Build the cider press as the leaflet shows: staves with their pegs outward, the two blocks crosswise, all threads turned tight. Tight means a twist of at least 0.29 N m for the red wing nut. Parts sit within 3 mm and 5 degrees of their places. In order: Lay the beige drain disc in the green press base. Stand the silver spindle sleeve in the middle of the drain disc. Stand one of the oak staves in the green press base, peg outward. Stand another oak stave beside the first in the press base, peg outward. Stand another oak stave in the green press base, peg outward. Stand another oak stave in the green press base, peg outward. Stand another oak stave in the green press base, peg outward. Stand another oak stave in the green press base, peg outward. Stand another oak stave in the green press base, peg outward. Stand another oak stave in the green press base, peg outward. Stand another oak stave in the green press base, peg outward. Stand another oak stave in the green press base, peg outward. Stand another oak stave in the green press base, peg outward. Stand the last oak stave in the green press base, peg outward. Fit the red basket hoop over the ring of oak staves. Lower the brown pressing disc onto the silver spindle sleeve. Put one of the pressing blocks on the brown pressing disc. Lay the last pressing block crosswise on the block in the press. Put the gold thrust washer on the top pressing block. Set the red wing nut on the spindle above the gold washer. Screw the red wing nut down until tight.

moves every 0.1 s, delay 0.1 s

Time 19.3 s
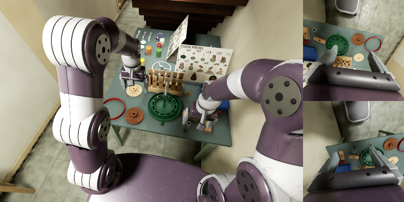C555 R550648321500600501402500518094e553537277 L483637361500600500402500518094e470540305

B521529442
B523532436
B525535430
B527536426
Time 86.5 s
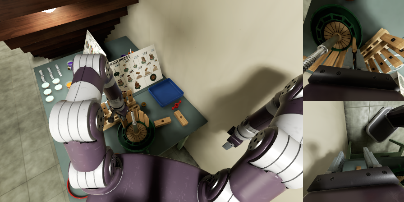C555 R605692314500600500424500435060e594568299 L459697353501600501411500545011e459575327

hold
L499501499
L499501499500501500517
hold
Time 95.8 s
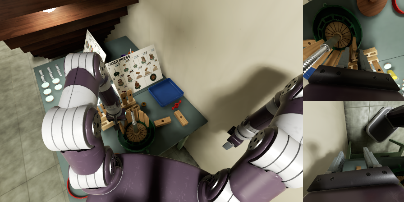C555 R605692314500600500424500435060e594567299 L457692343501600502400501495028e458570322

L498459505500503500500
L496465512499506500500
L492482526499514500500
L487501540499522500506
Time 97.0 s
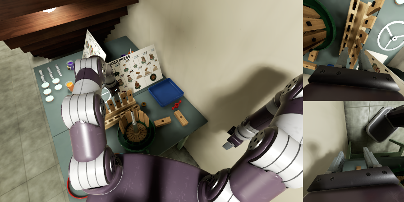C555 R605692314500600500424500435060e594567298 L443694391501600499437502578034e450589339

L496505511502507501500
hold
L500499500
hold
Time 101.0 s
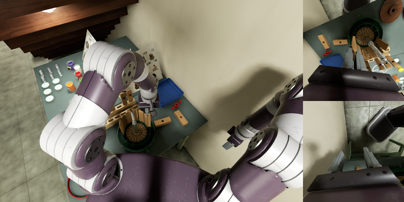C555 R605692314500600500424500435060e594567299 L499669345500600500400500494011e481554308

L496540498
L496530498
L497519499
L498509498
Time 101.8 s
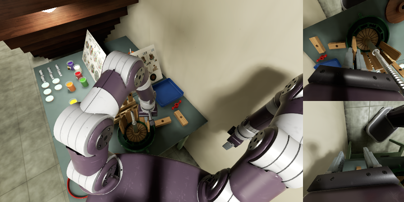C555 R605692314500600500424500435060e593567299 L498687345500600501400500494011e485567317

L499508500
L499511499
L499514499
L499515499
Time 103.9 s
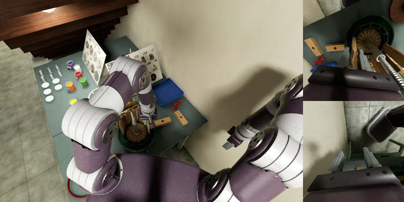C555 R605692314500600500424500435060e593567299 L498695345500600501400500494028e486574321

L499460500
L495458504500502500500
L489463511500505500500
L480481523500510500500
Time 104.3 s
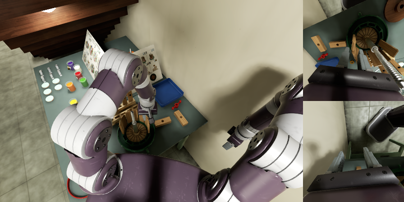C555 R605692314500600500424500435060e593567299 L497680346500600502400500496028e483562315

L471500536499515501506
L464512545499519501500
L460518548500522500500
L459521549501525500500
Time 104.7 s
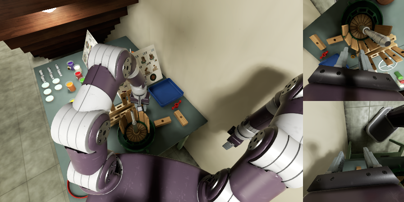C555 R605692314500600500424500435060e593567299 L486678361500600500401500517034e475564322

L459521549501526501500
L460520548501527501500
L460521549501528500500
L461520547501527500500
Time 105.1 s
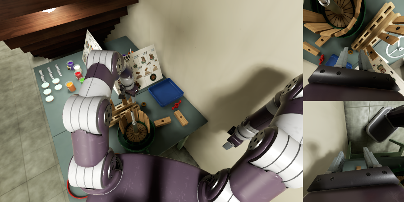C555 R605692314500600500424500435060e594567299 L469687382501600499415501553034e465579335

L464519543502526501500
L473514532502520501500
L483509520502513500500
L491504510502506500500
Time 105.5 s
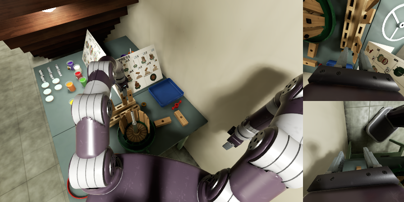C555 R605692314500600500424500435060e594567298 L455695400501600499440501580034e457597343

L497501503501502501500
hold
hold
L500504499
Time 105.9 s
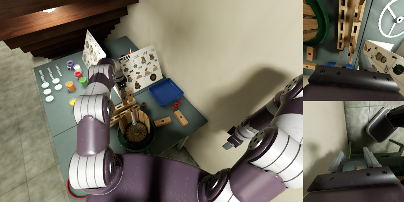C555 R605692314500600500424500435060e594567298 L452696403500600500445500583034e456601345

L500510499
L500516499501500500500
L500520498
L500517499
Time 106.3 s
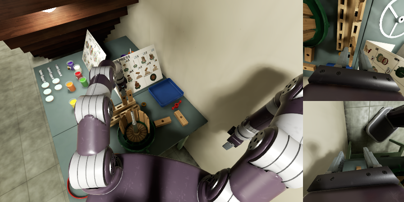C555 R605692314500600500424500435060e594567298 L452700403500600500445500583034e456604345

L500511499501500500466
L500505499
hold
L500500499500500500500
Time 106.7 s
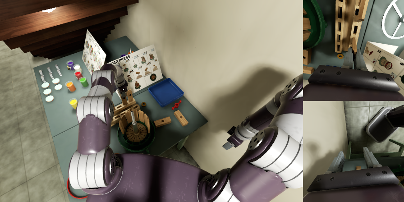C555 R605692314500600500424500435060e594567298 L452706403500600501445499583011e456608346

L500499499
L500495499
L500488499
L499475499
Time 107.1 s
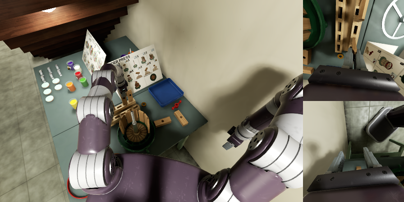C555 R605692314500600500424500435060e594567298 L453705403500600501445499583011e456608345

L499465498
L500455498
L501449497
L505446492499497500500
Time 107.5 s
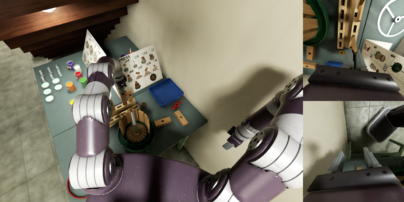C555 R605692314500600500424500435060e594567298 L452691403500600502445499583011e456596344

L509446484499494500500
L516449474499491500500
L522453465499488500500
L525456459499486499500
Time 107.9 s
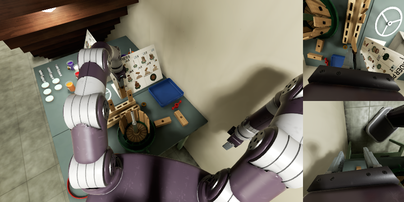C555 R605692314500600500424500435060e594567298 L457669396500600502438498579011e459575336

L526457457499486499500
L527458457498486500500
L528461457498486500500
L528471455498488499500
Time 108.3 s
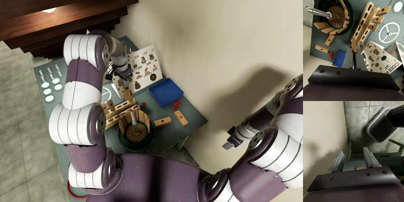C555 R605692314500600500424500435060e594567299 L468650379499600502423498564011e465555320

L530481453499490499500
L531495450499491499500
L532506448499492499500
L533512447499495499500
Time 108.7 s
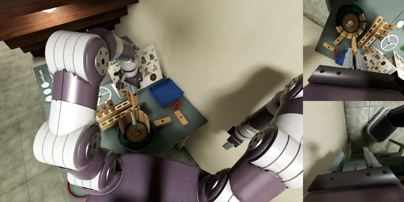C555 R605692314500600500424500435060e594567299 L482642359500600502414499550011e469545303

L532515449499497499500
L526521458499498499500
L518527468
L509536481
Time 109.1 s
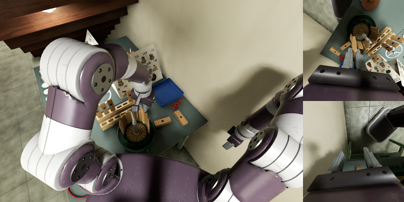C555 R605692314500600500424500435060e593567299 L495650339500600502411499545011e473544294

L502543492
L497546498
L495546500
L495544500
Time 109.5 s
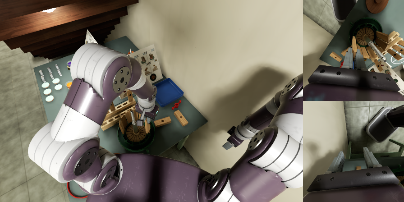C555 R605692314500600500424500435060e593567299 L498668334500600501411500545011e480551302

L496539500
L497528499
L498517499
L498507499
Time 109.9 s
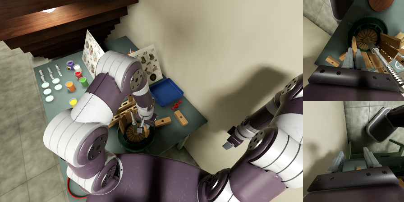C555 R605692314500600500424500435060e593567299 L496685334500600501411500545011e484563311

hold
hold
L499500499
hold
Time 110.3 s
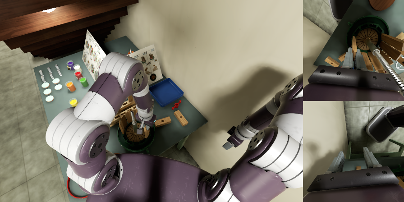C555 R605692314500600500424500435060e593567299 L496687334500600501411500545011e484564312

L499501500
L499504500
L499508500500499500500
L499511500
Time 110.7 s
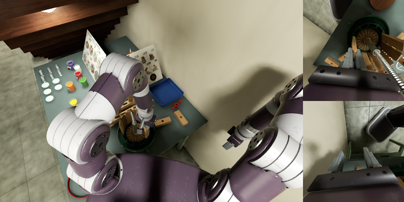C555 R605692314500600500424500435060e593567299 L496688334500600501411500545011e485565313

L498514500
L499515500
L499513499
L499509499
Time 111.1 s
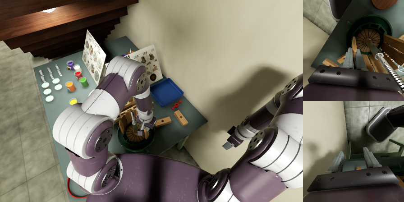C555 R605692314500600500424500435060e593567299 L496694335500600501410500544011e486570316

hold
L499501499
hold
hold
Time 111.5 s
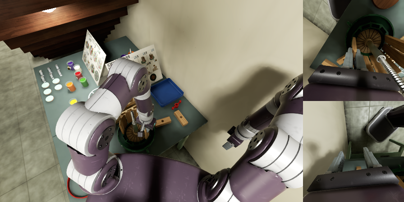C555 R605692314500600500424500435060e593567299 L496696335500600501410500544011e487572318

L499499500
hold
hold
hold
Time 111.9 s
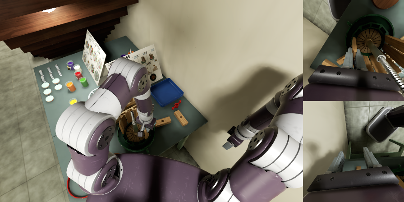C555 R605692314500600500424500435060e593567299 L496696335500600501410500545011e487572317

L499500499500500500517
hold
hold
L499499499
L499496499
